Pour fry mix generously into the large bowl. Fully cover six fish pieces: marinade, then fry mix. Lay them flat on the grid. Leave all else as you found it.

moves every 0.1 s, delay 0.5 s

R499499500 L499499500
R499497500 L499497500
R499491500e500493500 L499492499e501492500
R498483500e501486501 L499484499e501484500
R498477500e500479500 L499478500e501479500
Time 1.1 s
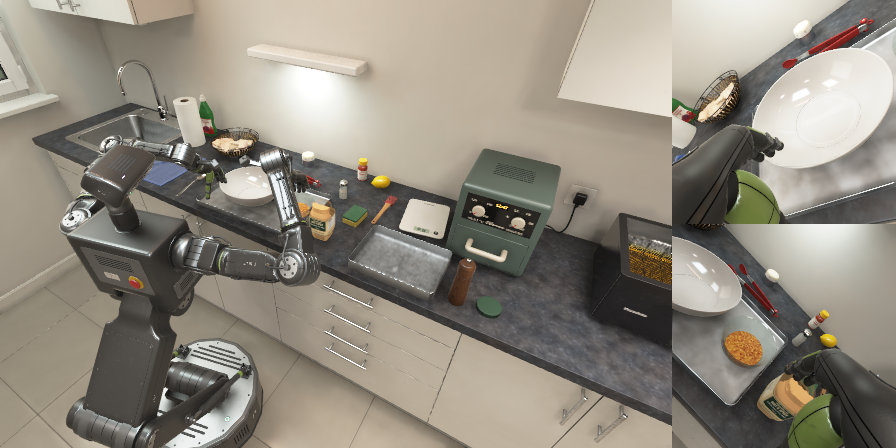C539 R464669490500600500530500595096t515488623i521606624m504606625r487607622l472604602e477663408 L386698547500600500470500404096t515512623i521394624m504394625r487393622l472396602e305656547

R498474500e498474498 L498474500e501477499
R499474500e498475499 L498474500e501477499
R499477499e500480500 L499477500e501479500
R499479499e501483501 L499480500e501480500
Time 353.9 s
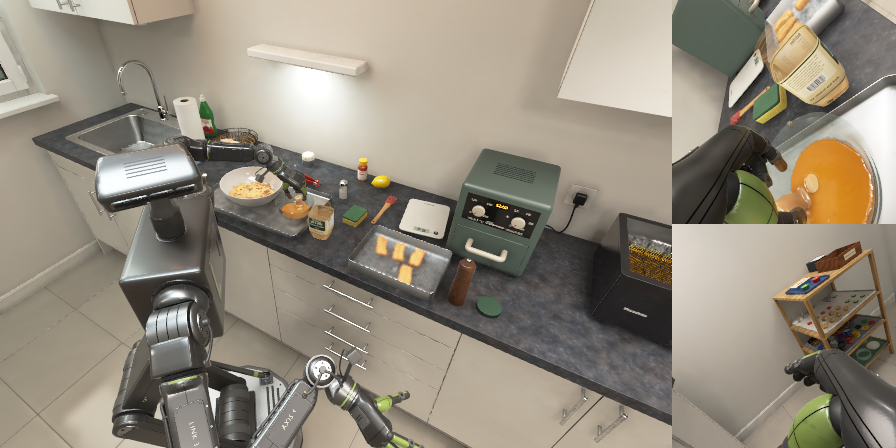C539 R541699330590542513514500401096t515488623i521606624m504606626r487607621l473601604e446695293 L463710548506598520404500528027t515482624i515424625m506457574r490460566l479461560e365651536

hold
hold
hold
hold
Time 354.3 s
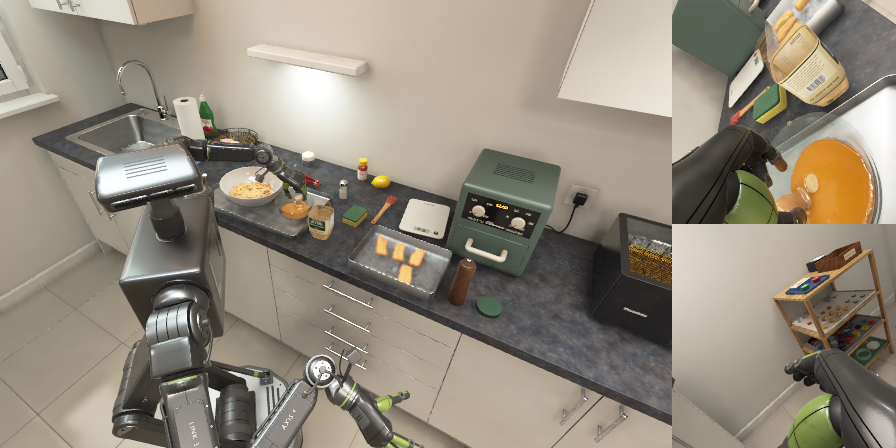C539 R541699330590542513514500401096t515488623i521606624m504606626r487607621l473601604e446695293 L463710548506598520404500528027t515482624i515424625m506457574r490460566l479461560e365651536

hold
hold
hold
hold
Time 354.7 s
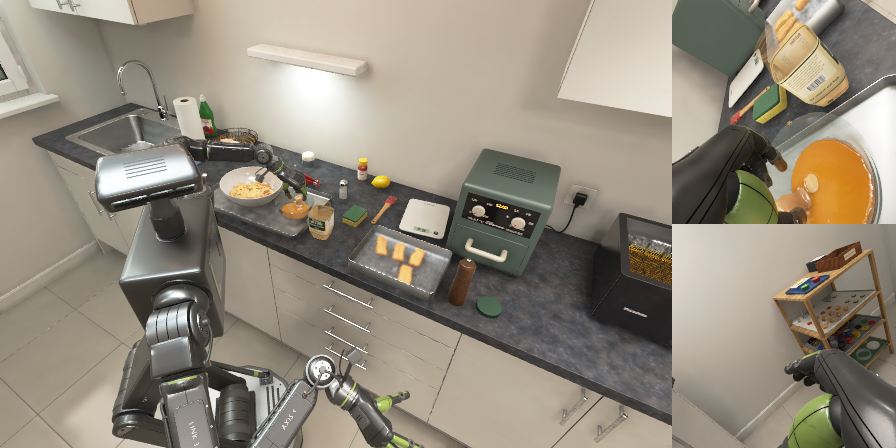C539 R541699330590542513514500401096t515488623i521606624m504606626r487607621l473601604e446695293 L463710548506598520404500528027t515482624i515424625m506457574r490460566l479461560e365651536

hold
hold
hold
hold
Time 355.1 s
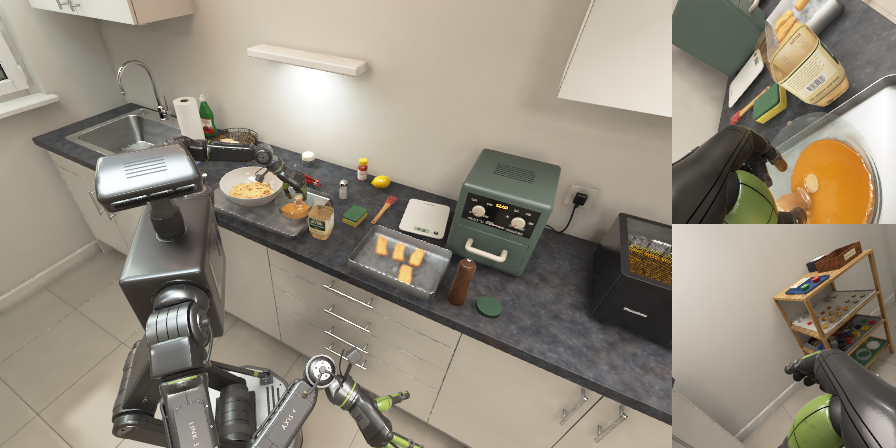C539 R541699330590542513514500401096t515488623i521606624m504606626r487607621l473601604e446695293 L463710548506598520404500528027t515482624i515424625m506457574r490460566l479461560e365651536

hold
hold
hold
hold
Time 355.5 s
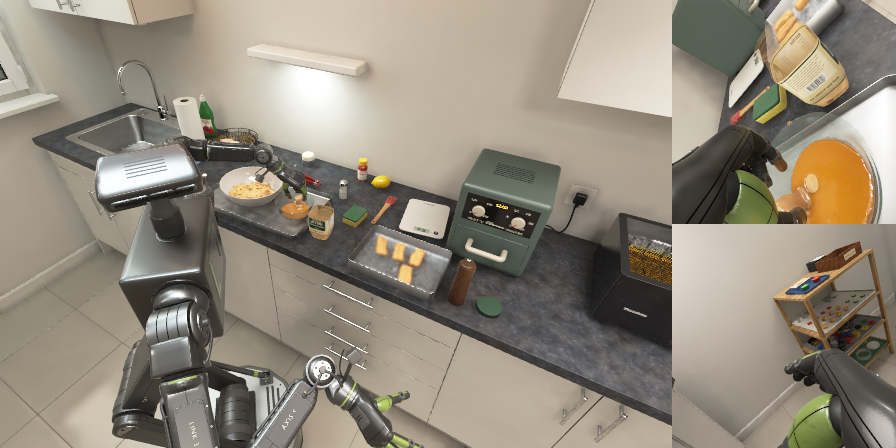C539 R541699330590542513514500401096t515488623i521606624m504606626r487607621l473601604e446695293 L463710548506598520404500528027t515482624i515424625m506457574r490460566l479461560e365651536

hold
hold
hold
hold
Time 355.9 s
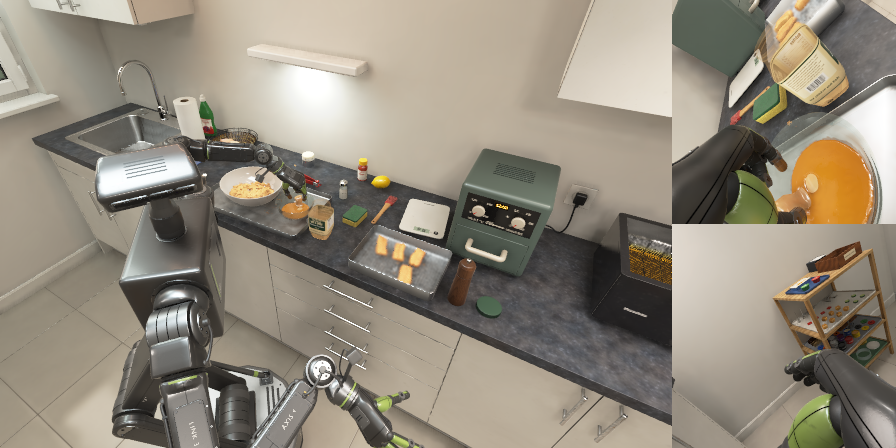C539 R541699330590542513514500401096t515488623i521606624m504606626r487607621l473601604e446695293 L463710548506598520404500528027t515482624i515424625m506457574r490460566l479461560e365651536

hold
hold
hold
hold
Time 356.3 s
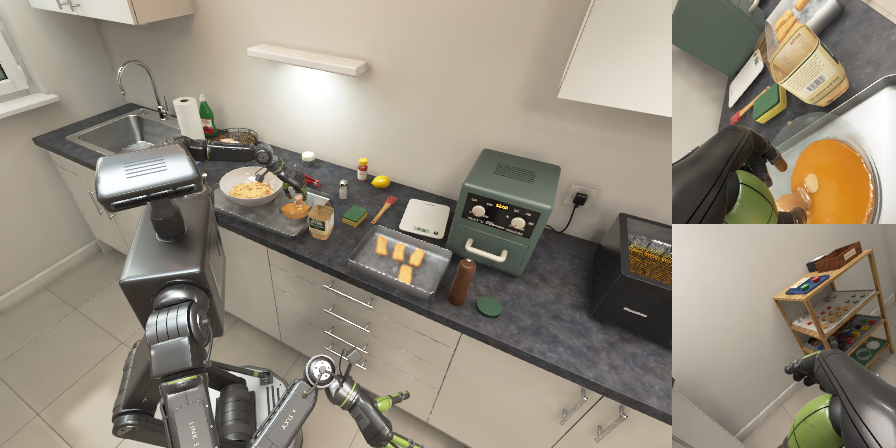C539 R541699330590542513514500401096t515488623i521606624m504606626r487607621l473601604e446695293 L463710548506598520404500528027t515482624i515424625m506457574r490460566l479461560e365651536

hold
hold
hold
hold
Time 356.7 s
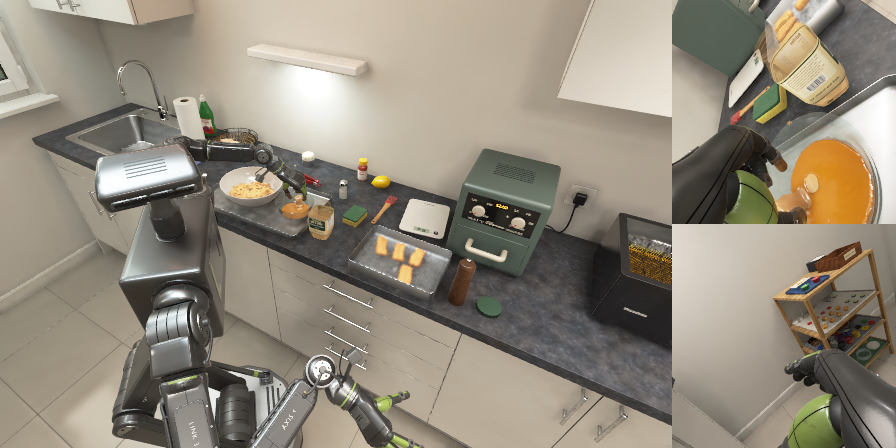C539 R541699330590542513514500401096t515488623i521606624m504606626r487607621l473601604e446695293 L463710548506598520404500528027t515482624i515424625m506457574r490460566l479461560e365651536

hold
hold
hold
hold
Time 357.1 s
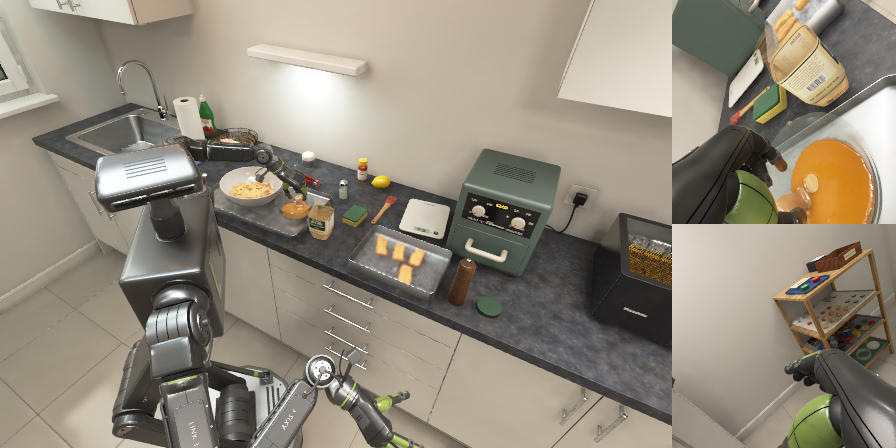C539 R541699330590542513514500401096t515488623i521606624m504606626r487607621l473601604e446695293 L463710548506598520404500528027t515482624i515424625m506457574r490460566l479461560e365651536

hold
hold
hold
hold
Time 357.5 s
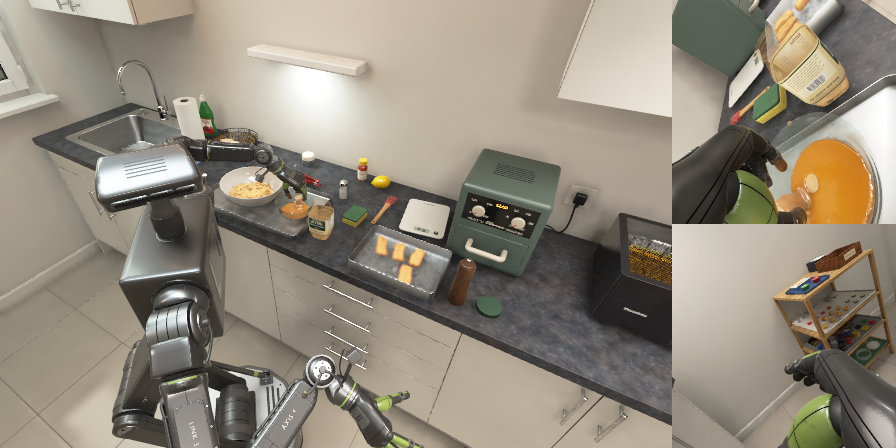C539 R541699330590542513514500401096t515488623i521606624m504606626r487607621l473601604e446695293 L463710548506598520404500528027t515482624i515424625m506457574r490460566l479461560e365651536

hold
hold
hold
hold
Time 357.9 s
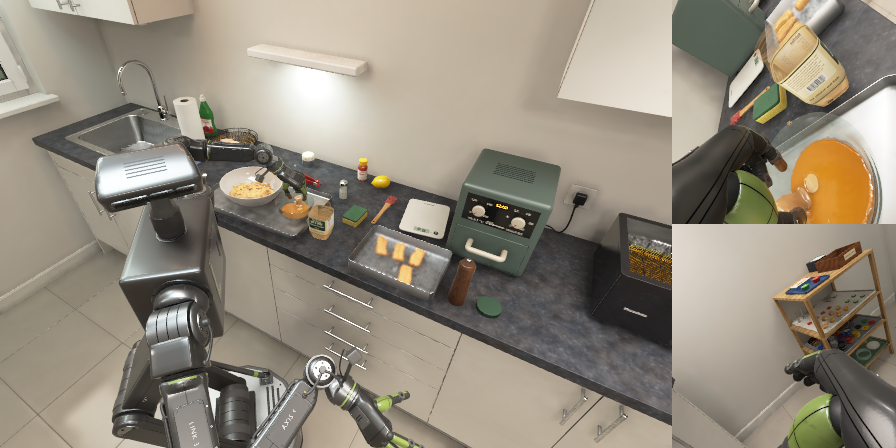C539 R541699330590542513514500401096t515488623i521606624m504606626r487607621l473601604e446695293 L463710548506598520404500528027t515482624i515424625m506457574r490460566l479461560e365651536

hold
hold
hold
hold
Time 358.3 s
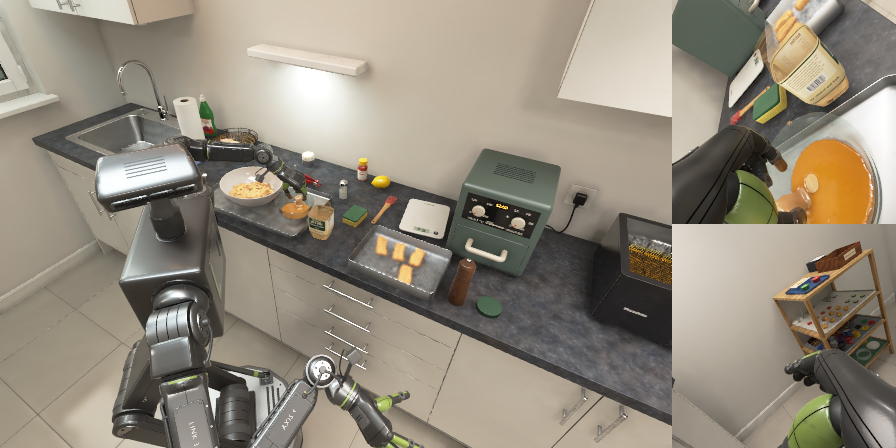C539 R541699330590542513514500401096t515488623i521606624m504606626r487607621l473601604e446695293 L463710548506598520404500528027t515482624i515424625m506457574r490460566l479461560e365651536

hold
hold
hold
hold
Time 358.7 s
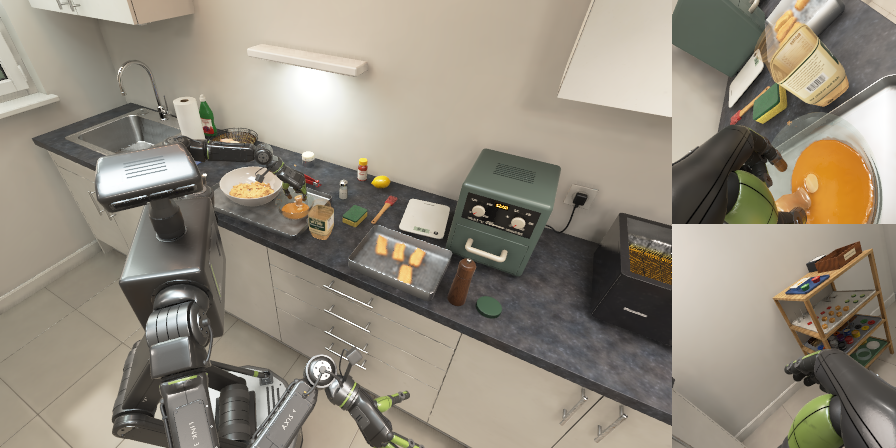C539 R541699330590542513514500401096t515488623i521606624m504606626r487607621l473601604e446695293 L463710548506598520404500528027t515482624i515424625m506457574r490460566l479461560e365651536

hold
hold
hold
hold
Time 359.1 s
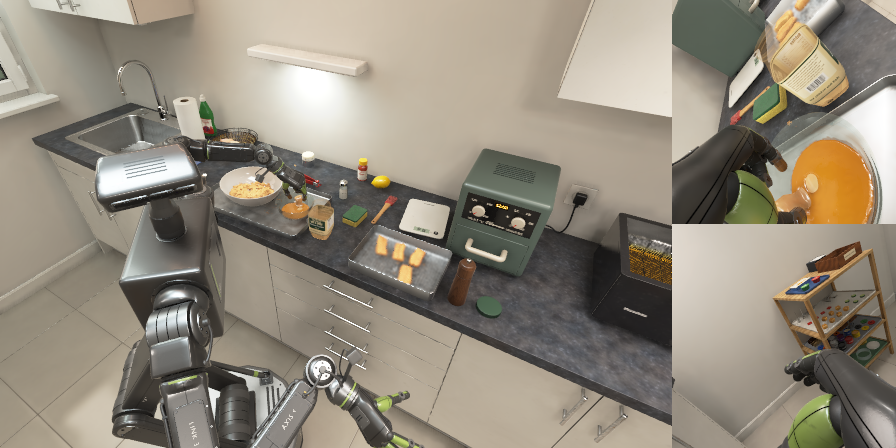C539 R541699330590542513514500401096t515488623i521606624m504606626r487607621l473601604e446695293 L463710548506598520404500528027t515482624i515424625m506457574r490460566l479461560e365651536

hold
hold
hold
hold
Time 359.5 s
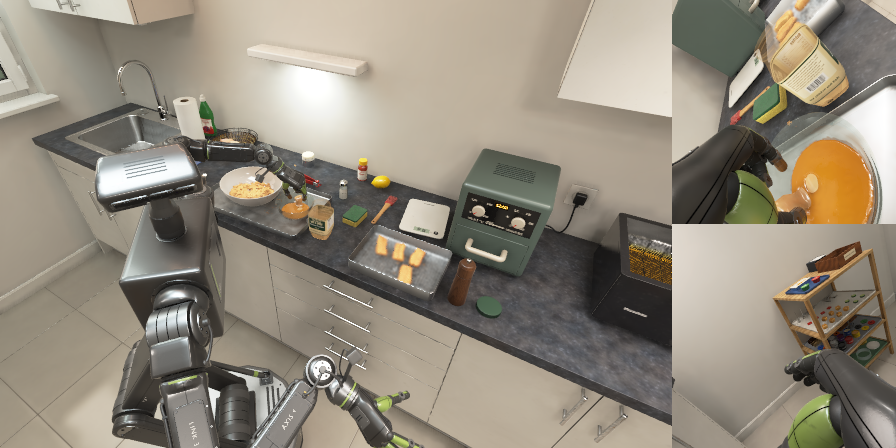C539 R541699330590542513514500401096t515488623i521606624m504606626r487607621l473601604e446695293 L463710548506598520404500528027t515482624i515424625m506457574r490460566l479461560e365651536

hold
hold
hold
hold
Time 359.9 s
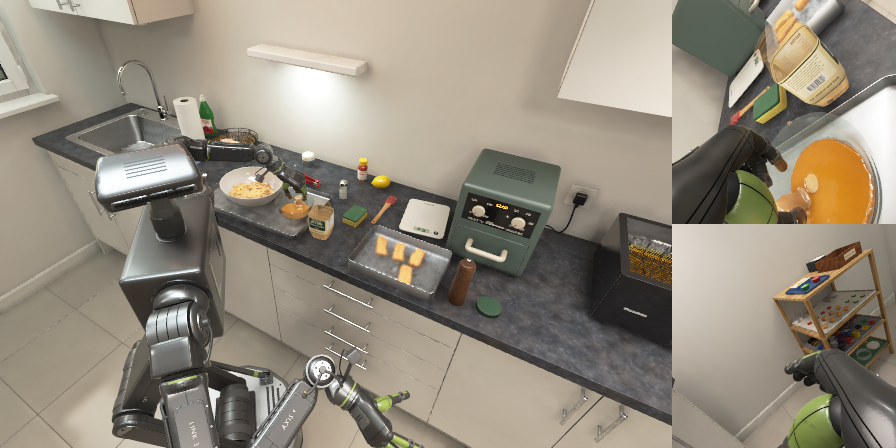C539 R541699330590542513514500401096t515488623i521606624m504606626r487607621l473601604e446695293 L463710548506598520404500528027t515482624i515424625m506457574r490460566l479461560e365651536

hold
hold
hold
hold
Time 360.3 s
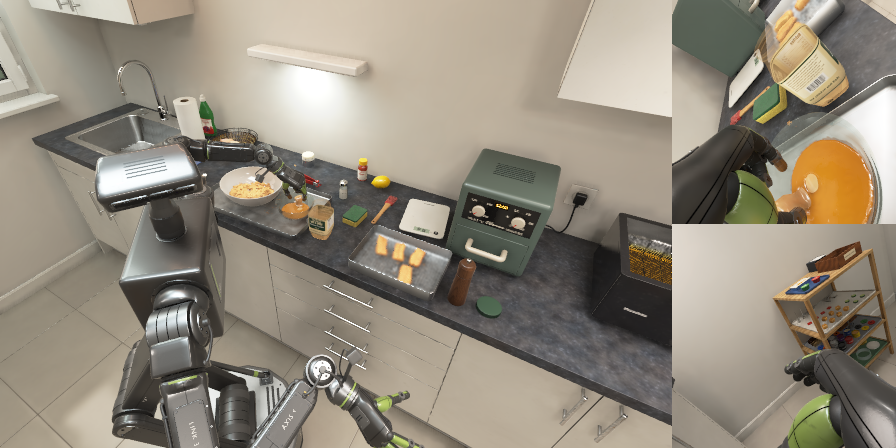C539 R541699330590542513514500401096t515488623i521606624m504606626r487607621l473601604e446695293 L463710548506598520404500528027t515482624i515424625m506457574r490460566l479461560e365651536

hold
hold
hold
hold
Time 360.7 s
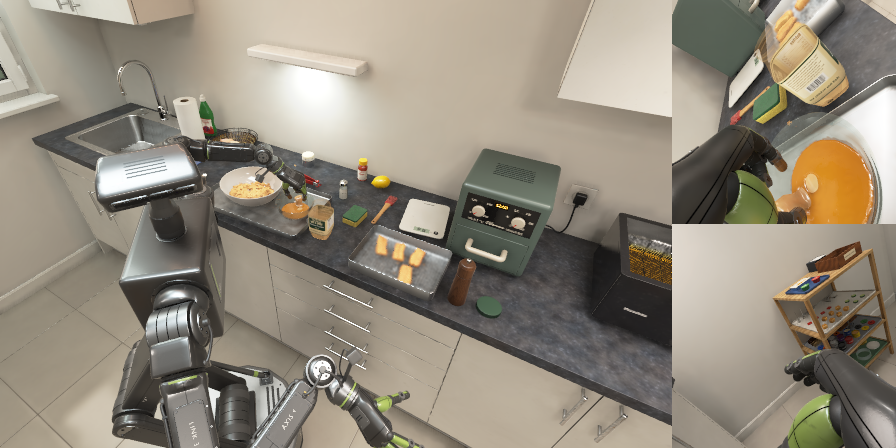C539 R541699330590542513514500401096t515488623i521606624m504606626r487607621l473601604e446695293 L463710548506598520404500528027t515482624i515424625m506457574r490460566l479461560e365651536

hold
hold
hold
hold
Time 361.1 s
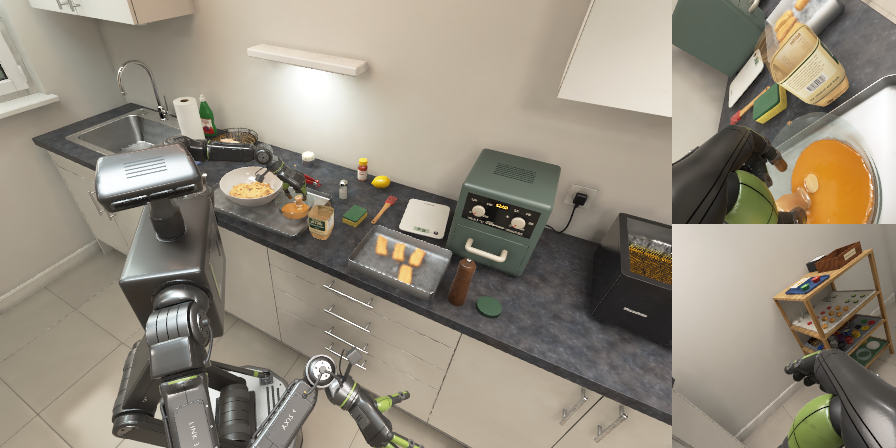C539 R541699330590542513514500401096t515488623i521606624m504606626r487607621l473601604e446695293 L463710548506598520404500528027t515482624i515424625m506457574r490460566l479461560e365651536

hold
hold
L500499502497493500500
L501498505494486500500
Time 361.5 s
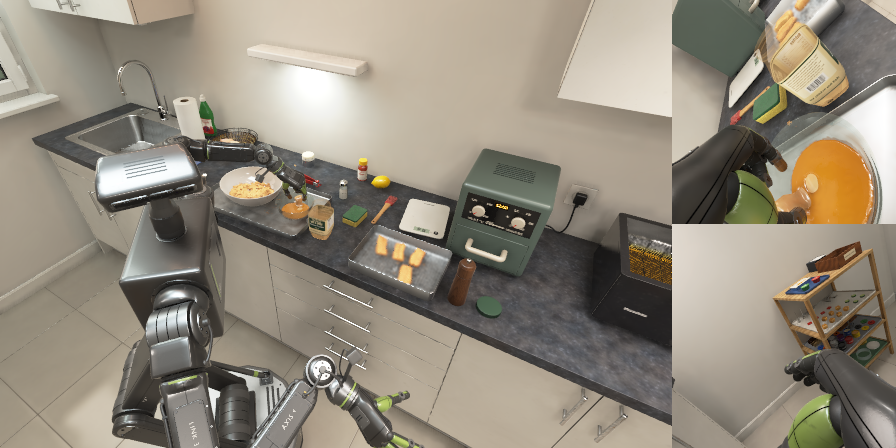C539 R541699330590542513514500401096t515488623i521606624m504606626r487607621l473601604e446695293 L463710548506598520404500528027t515482624i515424625m506457574r490460566l479461560e365651536

L501498506492483500500
L501498506491481501500
L501498506492482501500
L500498505493485500500
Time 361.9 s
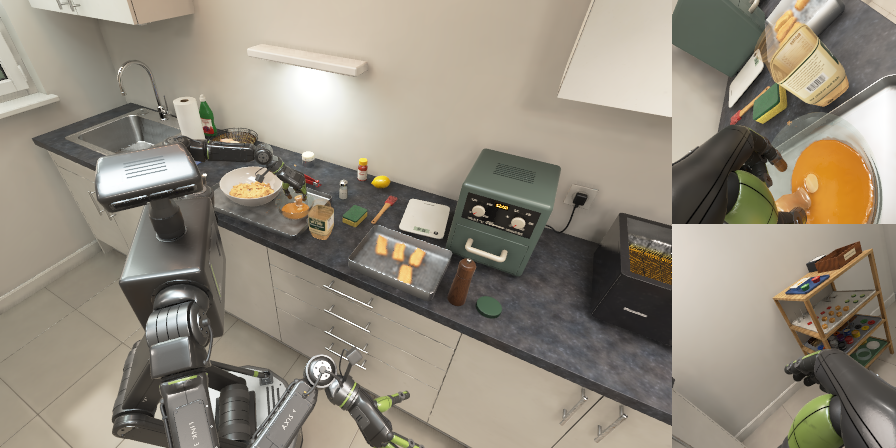C539 R541699330590542513514500401096t515488623i521606624m504606626r487607621l473601604e446695293 L463710548505598520404500526027t515482624i515424625m506457574r490460566l479461560e365651536

L500498502496491500500
hold
hold
hold
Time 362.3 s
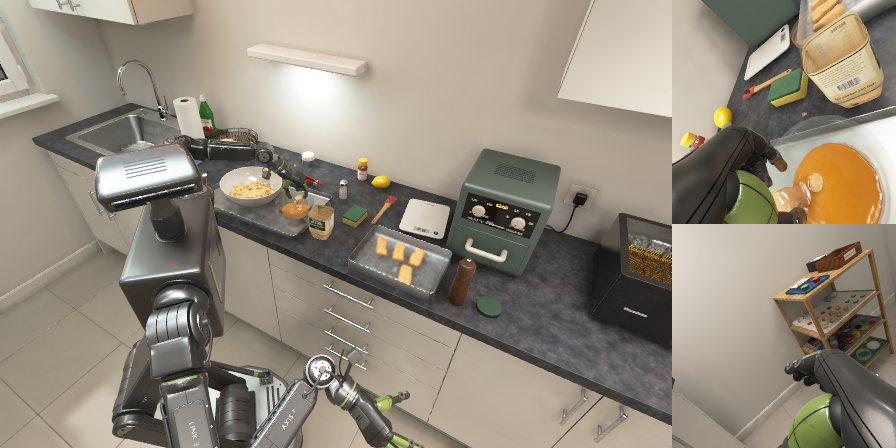C539 R541699330590542513514500401096t515488623i521606624m504606626r487607621l473601604e446695293 L463709550500600508400500499027t515482624i515424625m506457574r490460566l479461560e365651536

hold
hold
L501503496508502501500t500498500i500503500
L501507492516503502500t500496500i500504500m500500499
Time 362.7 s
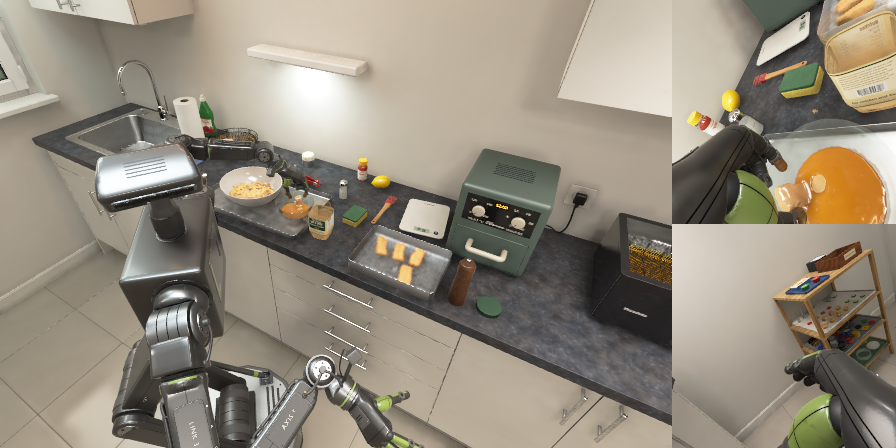C539 R541699330590542513514500401096t515488623i521606624m504606626r487607621l473601604e446695293 L463709551500600503401500488027t515482624i515424625m506457574r490460566l479461560e366650537

L502508488520504502500t500498500i500502500m500499500
L502509488521505502500t500496500i500503500m500500499
L502511492515504501500t500501500i500500501m500500501
L501512496508502500500
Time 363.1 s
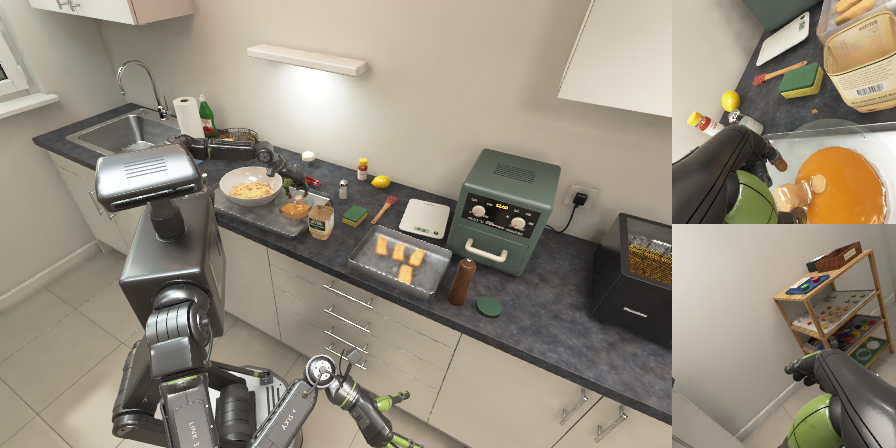C539 R541699330590542513514500401096t515488623i521606624m504606626r487607621l473601604e446695293 L463709551499600505401500489027t515482624i515424625m506457574r490460566l479461560e366650537

L500513499i500499500e503505502
L500511500
L500505500
hold
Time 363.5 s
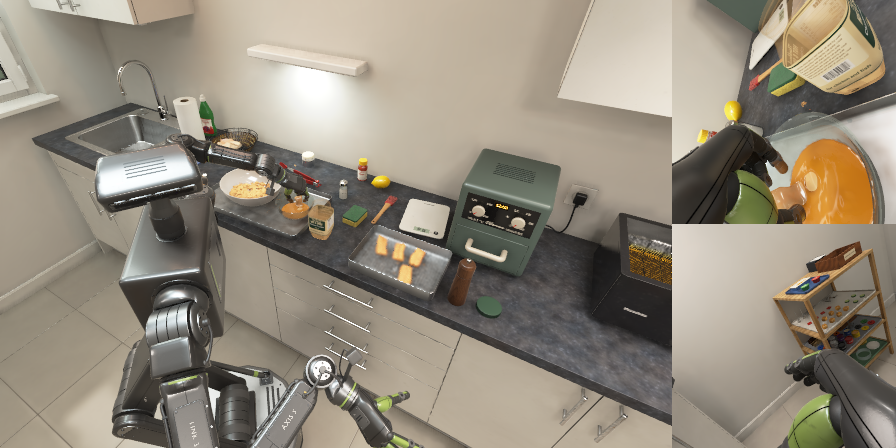C539 R541699329590542513514500401096t515488623i521606624m504606626r487607621l473601604e446695293 L464713548498594534400500496022t515479624i515427625m506456574r490460566l479461560e367649537

hold
hold
L500500500
hold
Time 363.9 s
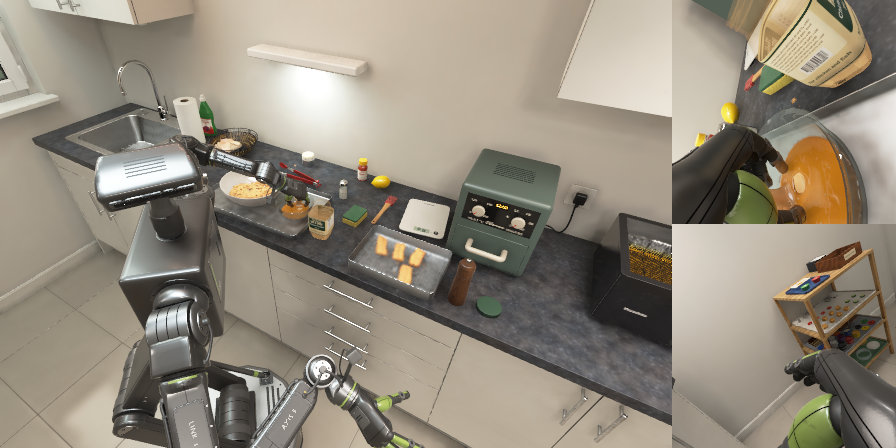C539 R541699330590542513514500401096t515488623i521606624m504606626r487607621l473601604e445694293 L464718547499593537400500497024t515480624i515426625m506457574r490460566l479461560e369651538

hold
hold
hold
L499501499501500496500t500488500i500512500
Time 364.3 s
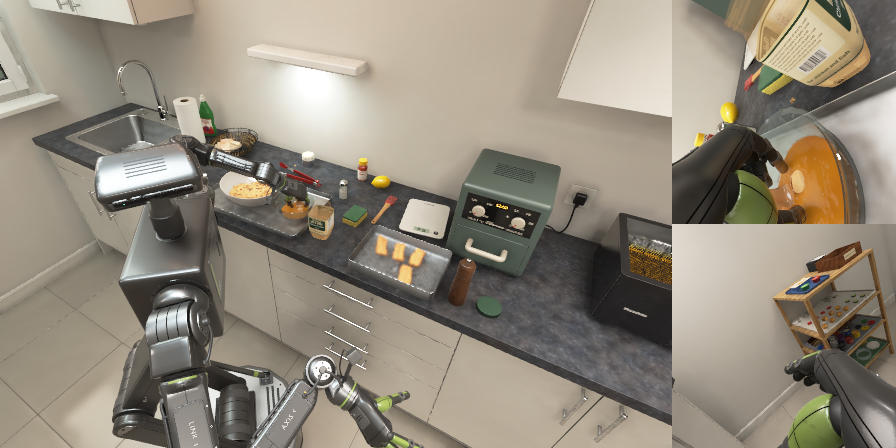C539 R541699329590542513514500401096t515488623i521606624m504606626r487607621l473601604e445694293 L464718547499593538400500497024t515480624i515426625m506457575r490460566l479461560e369651538

L498504498501500492500
L498506498500500491500t500489500i500511500
L498506497500500492500t500497499i500504499m500500499
L499505497500500495500t500498500i500503500
